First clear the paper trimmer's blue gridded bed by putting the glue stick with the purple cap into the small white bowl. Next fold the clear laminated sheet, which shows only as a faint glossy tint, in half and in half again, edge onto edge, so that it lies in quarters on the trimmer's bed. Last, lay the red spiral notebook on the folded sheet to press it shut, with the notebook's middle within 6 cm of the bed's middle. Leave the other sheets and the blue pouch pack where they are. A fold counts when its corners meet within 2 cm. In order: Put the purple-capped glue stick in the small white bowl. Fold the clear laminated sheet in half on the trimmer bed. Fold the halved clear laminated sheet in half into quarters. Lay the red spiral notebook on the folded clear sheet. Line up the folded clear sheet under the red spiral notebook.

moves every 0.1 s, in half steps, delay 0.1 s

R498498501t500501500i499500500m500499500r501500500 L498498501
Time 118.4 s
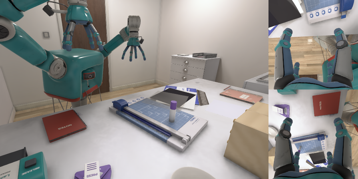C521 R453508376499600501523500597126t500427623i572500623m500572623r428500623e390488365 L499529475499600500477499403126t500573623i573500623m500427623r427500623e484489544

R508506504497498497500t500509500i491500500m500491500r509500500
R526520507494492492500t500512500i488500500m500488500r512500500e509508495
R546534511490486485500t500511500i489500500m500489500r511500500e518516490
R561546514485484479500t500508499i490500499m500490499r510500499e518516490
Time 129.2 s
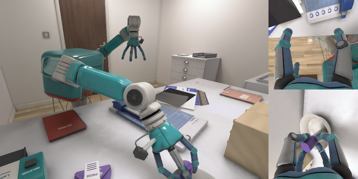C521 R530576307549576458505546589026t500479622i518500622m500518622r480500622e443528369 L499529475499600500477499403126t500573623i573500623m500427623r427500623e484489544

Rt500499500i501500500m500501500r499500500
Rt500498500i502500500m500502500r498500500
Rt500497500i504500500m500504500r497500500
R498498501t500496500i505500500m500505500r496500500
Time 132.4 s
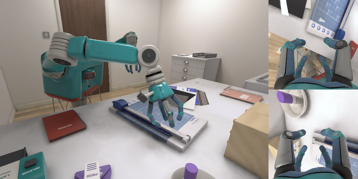C521 R528563349529593475497527596056t500465623i535500623m500535623r466500623e441509373 L500552480510589456543456421060t500541624i532500624m500468624r468500624e490496574

R504506588514500517500 L499532508479470502500t500488500i495500500m500505500r505500500
R504506588514500517500e530496535 L498534510480470504500t500493499i497500499m500503499r503500499
R505506587513502515500 L498532510481470503500t500489496i481500493m500519493r518500493
R504506586513502515500 L499532508480470501500t500496500i499500500m500501500r501500500
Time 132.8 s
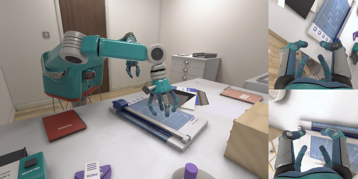C521 R529566369517597485495516599056t500465623i535500623m500535623r466500623e448508381 L500560481520582446560446440041t500529623i525500622m500475622r476500622e489497579

R504508586513500515500 L499532508479470502500t500491498i489500496m500511496r512500496
R505510587513498515500 L499534508479470502500t500501502i508500503m500492503r492500503
R511510588512496514500 L498534507479470502500
R512514586509494511500 L498532507479470502500
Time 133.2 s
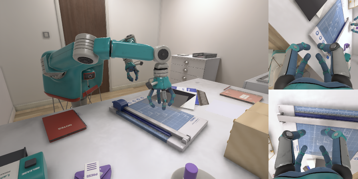C521 R531568388506600495493506600056t500465623i535500623m500535623r466500623e455511389 L500568483532573440571440464035t500525623i523500622m500477622r477500622e492505582

R517516585508492509500 L500532506479470502500
R518516584505492506500 L500532506479468502500e521562503
R523520583505490503500 L500530506479468502500e519564497
R524520579504486502500 L498530507479470502500
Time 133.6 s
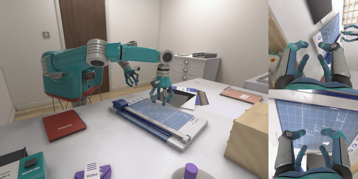C521 R535573407501600500486500599056t500465623i535500623m500535623r466500623e462516401 L501576484545564438578438492040t500527623i526500623m500474623r473500623e496519583

R528522576501484502500 L498532507479470502500
R526520572500486500500 L501532507479470502500e511570491
R521516559499488498500 L500526506481476503500e505556488
R516512541499492498500 L497518505487482500500
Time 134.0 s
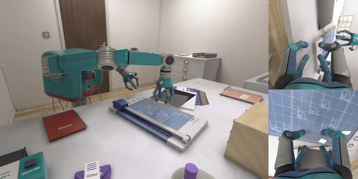C521 R541577422500600500475500597056t500465623i535500623m500535623r466500623e468524418 L501583486557556440578440518040t500527623i526500623m500474623r473500623e499533581

R508506522500496500500 L497508503492490499500
L498502501497496500500
hold
hold
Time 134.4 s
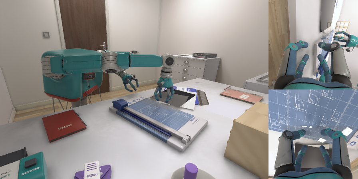C521 R542579425500600500473500596056t500465623i535500623m500535623r466500623e469528426 L501584486560554441577441524040t500527623i526500623m500474623r473500623e499537580

hold
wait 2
L498494501
hold
hold
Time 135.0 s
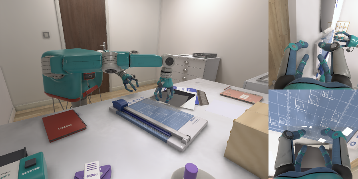C521 R542579425500600500474500596056t500465623i535500623m500535623r466500623e469529426 L501584486560554441577441524040t500527623i526500623m500474623r473500623e499536581

hold
R499508498t500508500i492500500m500492500r509500500
R499520498t500512500i489500500m500488500r512500500
R500524500t500512500i489500500r512500500
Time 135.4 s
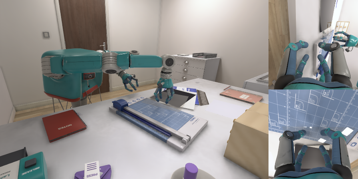C521 R542581425500600500473500596045t500471623i530500623m500530623r471500623e470530425 L501584486560554441577440524040t500527623i526500623m500474623r473500623e499536581

R500522500t500504499i494500499m500494499r507500498
R498518501t500517492i474500488m500475488r526500487
R497516500t500502500i497500500m500497500r502500500
R497514500t500514494i481500491m500481491r519500491
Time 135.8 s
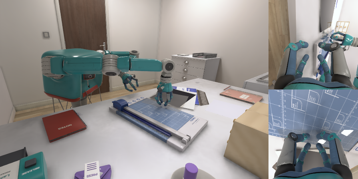C521 R542586425500600500473500596014t500485619i512500618m500512618r489500618e470532424 L501584486560554441577440524040t500527623i526500623m500474623r473500623e499536581

R498510501t500494504i509500505m500509505r490500505
R498508501
R498508501
R498504501
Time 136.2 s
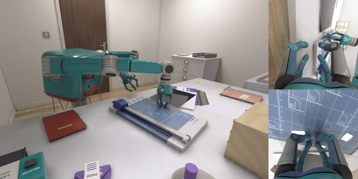C521 R542588425500600500474500596022t500483622i517500622m500518622r482500622e470533424 L501584486560554441577440524040t500527623i526500623m500474623r473500623e499536581

R498506501t500496502i504500502 L499498498
Rt500495502i505500502m500504502r497500502
Rt500494502r496500502
R497506500i506500502m500505502
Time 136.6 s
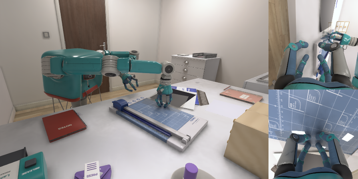C521 R542588425500600500474500596022t500482622i518500622m500518622r482500622e470533424 L501584486560554441577440524040t500527623i526500623m500474623r473500623e499536580

R488506502500502500500t500493503i506500503r495500503
R476506502500504500500i507500503m500506503
R467506501501506502500t500494503i507500503r494500502
R460506502501508502500t500494502i507500502m500505502
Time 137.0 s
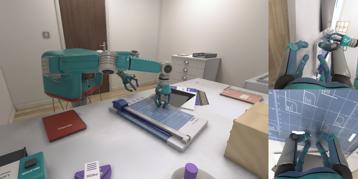C521 R539588425501600500477500597027t500480623i519500623m500520623r480500623e468525412 L501584486560554441577440524040t500527623i526500623m500474623r473500623e499537580

R456508503501508502500t500495502i507500502
R450508503500508503500r496500501
R450508503500508503500m500505502r498500501
R449508501501510502500e480468464
